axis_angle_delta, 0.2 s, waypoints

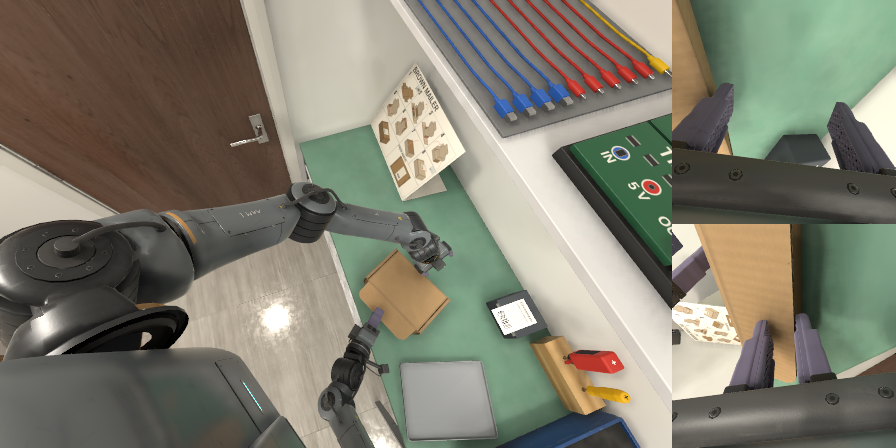R 344 9 49, 87 24 -44, -42 -11 -90, 23. L 597 -3 98, 37 -31 -87, 91 -8 41, 88. Base. Camera 199 43 970, 26 29 -92, 75 -67 0

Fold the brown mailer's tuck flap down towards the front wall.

right position: 0.2 0.0 -1.0; rotation: -0.25 0.97 0.07 1.0; gripper: 2.1
left position: -0.2 0.1 -0.2; rotation: 0.27 -0.88 0.38 0.3
base: 0.0 0.0 0.0
